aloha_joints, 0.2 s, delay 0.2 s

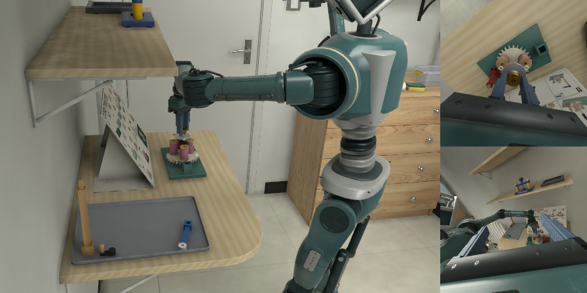R joints 47 48 21 110 -55 88 -7, 355 -271 572, 27 96 -7, 95 -28 -12, 110. L joints 81 26 -89 73 -96 84 -128, 551 138 142, 0 -1 -100, -8 100 -1, 28. Torso joints 499. Base. Camera -305 1224 729, 49 -76 -43, -83 -56 4
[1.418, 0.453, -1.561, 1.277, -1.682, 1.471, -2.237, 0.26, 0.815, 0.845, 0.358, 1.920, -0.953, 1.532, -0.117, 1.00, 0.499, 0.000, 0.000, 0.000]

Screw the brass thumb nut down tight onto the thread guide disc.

[1.426, 0.453, -1.574, 1.277, -1.676, 1.464, -2.727, 0.35, 0.815, 0.845, 0.359, 1.920, -0.953, 1.532, -0.117, 1.00, 0.499, 0.000, 0.000, 0.000]
